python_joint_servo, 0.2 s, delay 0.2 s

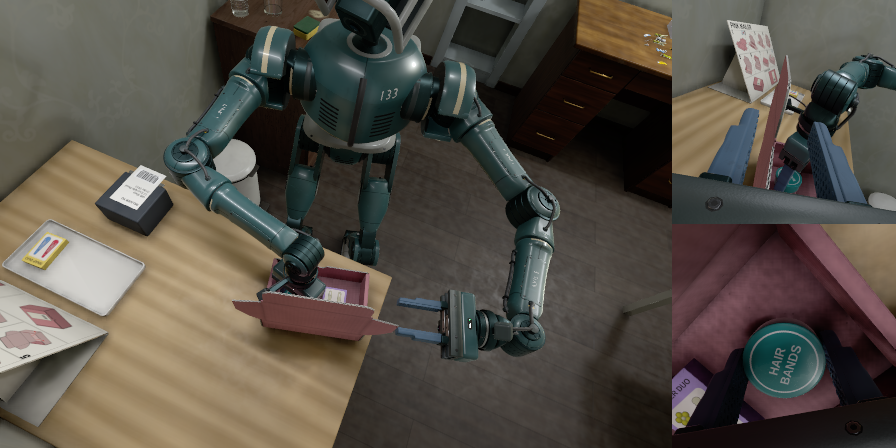R joints 85 20 -90 84 -101 88 -86, 517 -66 826, 9 -5 -99, -50 -87 -1, 57. L joints 78 41 -73 61 -13 71 96, 585 135 1044, 1 -100 0, -100 -1 4, 40. Torso joints 300. Base. Camera 770 -29 1632, -51 3 -86, -13 98 12
right.servo_j([1.476, 0.348, -1.570, 1.458, -1.760, 1.531, -1.502])
right.gripper.move(0.057)
left.servo_j([1.362, 0.718, -1.276, 1.066, -0.231, 1.244, 1.675])
left.gripper.move(0.040)
torso.move(0.300)
base.move(0.000, 0.000, 0.000)

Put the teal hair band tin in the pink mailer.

right.servo_j([1.461, 0.346, -1.578, 1.450, -1.771, 1.516, -1.505])
right.gripper.move(0.070)
